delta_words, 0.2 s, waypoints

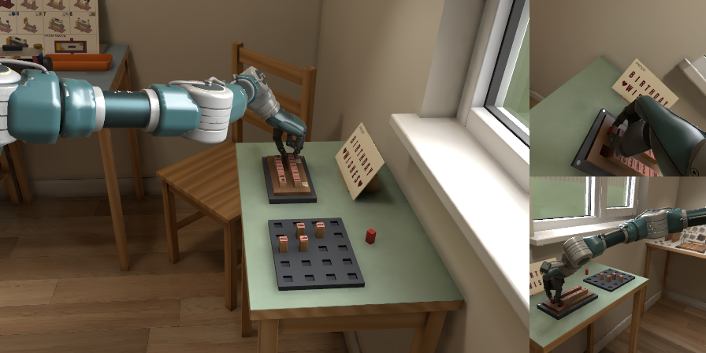R 85 644 1141, 3 100 -2, 100 -3 8, 3, tips 17 34 124, 17 59 126, 7 45 63, -11 43 56, -22 42 51. Base. Camera 687, 2 53 85, 100 -3 0

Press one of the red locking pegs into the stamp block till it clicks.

R left 1 down 5 near 1 tipaway 0 close 3t502515495i502484494m500500501r501499500l500500500 B500500500
